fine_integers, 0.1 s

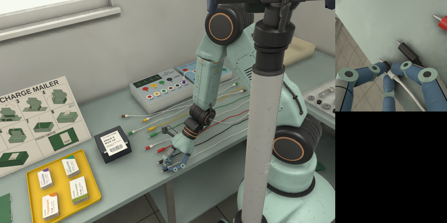R 247 274 15, -5 66 -75, 5 -75 -66, 11, tips 0 -18 147, 11 2 145, -12 2 145. Base. Camera -252 528 785, 67 -36 -65, -52 -85 -6
24721,27378,1464,-24226,-808,345,1099,0,-1751,14682,1109,199,14457,-1153,202,14478,0,0,0

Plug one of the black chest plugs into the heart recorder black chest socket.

24861,27402,2364,-24225,-808,342,0,0,-1761,14688,-294,125,13759,237,80,13768,2,-10,0
